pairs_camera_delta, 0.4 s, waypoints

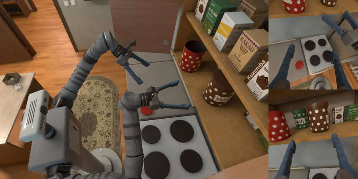R 221 23 685, 99 -14 10, 17 78 -60, 124. L 52 -91 793, 74 57 36, -32 76 -57, 124. Camera 2040, -4 -60 -80

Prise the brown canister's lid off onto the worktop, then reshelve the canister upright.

R: position x=+10 y=-13 z=-58 rotation rx=+0.2 ry=+0.9 rz=-0.2 | L: position x=-14 y=+11 z=-5 rotation rx=+2.0 ry=-2.5 rz=+5.6
